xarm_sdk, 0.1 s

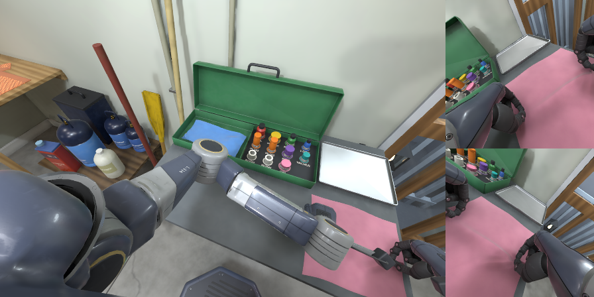R 356 -369 14, -2 15 -99, 100 8 -1, 0, tips 17 43 119, 18 56 121, 6 44 71, -10 41 63, -21 40 56. L 364 -176 12, -2 -15 -99, -100 9 1, 0, tips 16 -43 121, 17 -53 122, 6 -44 67, -10 -40 59, -21 -39 54. Base. Head 22 50. Camera 104 27 587, 59 24 -77, 38 -93 0
right.set_servo_cartesian([355.7, -368.6, 13.9, -179.5, -8.9, 94.8])
right.set_gripper_position(0)
right.move_thumb(16.9, 43.5, 119.4)
right.move_index(17.5, 56.4, 121.4)
right.move_middle(6.4, 43.7, 71.0)
right.move_ring(-9.6, 40.5, 62.5)
right.move_little(-21.0, 39.6, 56.3)
left.set_servo_cartesian([363.6, -175.6, 11.7, 179.7, -8.9, -95.2])
left.set_gripper_position(0)
left.move_thumb(16.1, -42.7, 120.6)
left.move_index(17.0, -53.1, 121.9)
left.move_middle(6.5, -44.0, 67.4)
left.move_ring(-9.7, -40.4, 59.1)
left.move_little(-21.1, -39.3, 53.5)
base.move(0.0, 0.0, 0.0)
head.move(22.1, 50.0)

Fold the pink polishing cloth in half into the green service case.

right.set_servo_cartesian([355.7, -368.5, 14.2, -179.6, -8.9, 94.8])
right.set_gripper_position(4)
right.move_thumb(16.9, 48.5, 118.4)
right.move_index(17.5, 51.4, 120.4)
right.move_middle(6.4, 43.7, 68.7)
right.move_ring(-9.7, 40.5, 60.2)
right.move_little(-21.0, 39.5, 55.2)
left.set_servo_cartesian([363.6, -175.4, 11.6, 179.7, -8.9, -95.2])
left.move_thumb(16.5, -51.3, 117.4)
left.move_index(19.0, -44.1, 118.9)
left.move_middle(6.5, -44.0, 64.4)
left.move_ring(-9.8, -41.2, 57.8)
left.move_little(-21.0, -40.2, 52.3)
base.move(0.0, -0.2, 0.0)
